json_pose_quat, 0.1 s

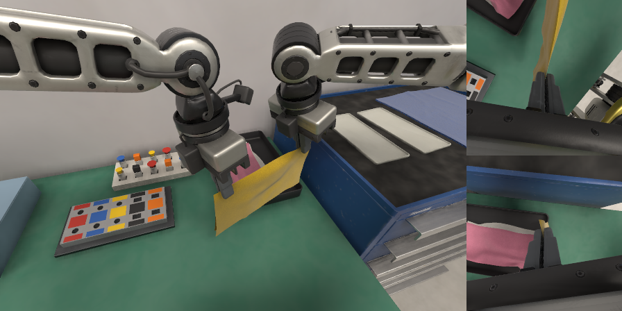R 408 -293 191, 10 -36 -93, -96 -28 1, 2. L 352 -99 190, -5 -17 -98, -95 -28 10, 2. Base. Head -20 40. Camera 120 -29 466, 72 -26 -64, -34 -94 0
{"right": {"position": [0.408, -0.293, 0.191], "rotation": [0.117, 0.786, -0.587, 0.152], "gripper": 0.002}, "left": {"position": [0.352, -0.099, 0.190], "rotation": [0.085, 0.800, -0.594, 0.030], "gripper": 0.002}, "base": [0.000, 0.000, 0.000], "head": [-0.350, 0.698]}

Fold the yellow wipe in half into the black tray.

{"right": {"position": [0.434, -0.293, 0.193], "rotation": [0.109, 0.813, -0.549, 0.159], "gripper": 0.005}, "left": {"position": [0.361, -0.105, 0.192], "rotation": [0.102, 0.827, -0.552, 0.030], "gripper": 0.005}}
